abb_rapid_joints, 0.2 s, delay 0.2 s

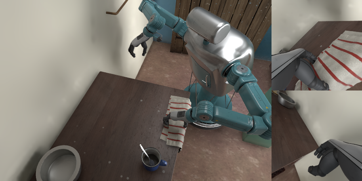R joints 153 35 -91 110 -93 101 -89, 578 -151 173, 1 0 -100, 94 -34 1, 40, tips 15 19 124, 21 74 125, 4 74 125. L joints 119 75 -82 117 95 -62 0, 572 275 14, 0 0 -100, -73 68 0, 80, tips 15 0 124, 21 -94 125, 4 -95 125. Torso joints 23. Camera 925 627 903, -23 -58 -78, -90 43 -5
T_ROB_R: MoveAbsJ [153.1,35.3,-90.8,110.4,-92.6,100.6,-89.3], vmax, fine, tool0;
T_ROB_R: g_MoveTo 39.9;
T_ROB_R: Set_thumb [14.9,19.4,124.4];
T_ROB_R: Set_index [21.0,74.3,125.0];
T_ROB_R: Set_middle [4.0,74.3,125.3];
T_ROB_L: MoveAbsJ [118.6,74.7,-81.6,117.3,95.1,-61.9,0.3], vmax, fine, tool0;
T_ROB_L: g_MoveTo 80.0;
T_ROB_L: Set_thumb [14.6,0.5,124.5];
T_ROB_L: Set_index [21.0,-94.1,125.3];
T_ROB_L: Set_middle [4.0,-94.9,124.5];
Set_torso [23.2];

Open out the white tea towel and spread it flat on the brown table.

T_ROB_R: MoveAbsJ [153.1,35.3,-90.8,110.3,-92.6,100.6,-89.3], vmax, fine, tool0;
T_ROB_R: Set_thumb [15.1,18.9,124.4];
T_ROB_R: Set_index [21.0,74.4,125.0];
T_ROB_R: Set_middle [4.1,74.4,125.2];
T_ROB_L: MoveAbsJ [117.7,80.9,-80.8,120.7,97.6,-62.4,-3.1], vmax, fine, tool0;
T_ROB_L: g_MoveTo 88.4;
T_ROB_L: Set_thumb [14.6,4.5,124.5];
T_ROB_L: Set_index [21.0,-99.1,125.3];
T_ROB_L: Set_middle [4.0,-99.5,125.8];
